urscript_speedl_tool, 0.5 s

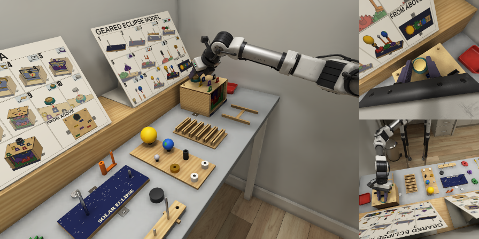R 53 374 917, -38 72 57, 84 1 55, 36. Base. Camera 1260, -2 55 83, 100 4 0

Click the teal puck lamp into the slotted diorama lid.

speedl(in_tool([0.015, -0.013, -0.022, 0.00, 0.00, 0.00]), a=5)
rq_move(158)
set_base([0.000, 0.000, 0.000])
